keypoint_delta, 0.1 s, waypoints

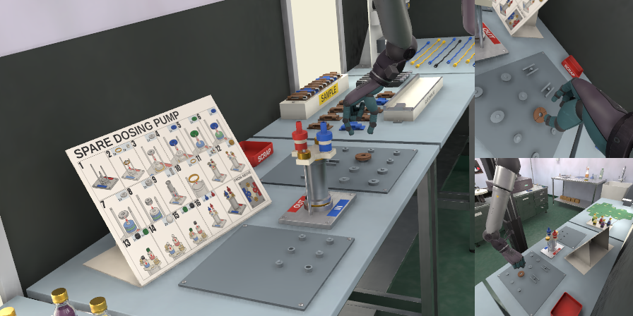R 265 471 1476, 1 100 3, -98 0 22, 19, tips 15 23 125, 15 71 126, 6 43 74, -10 41 66, -21 39 60. Base. Camera 1369, -4 32 95, 99 13 0

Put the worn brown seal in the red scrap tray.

R507514512495500502504500502t501502499i500500500m500500500r500500500l500500500 B500500500
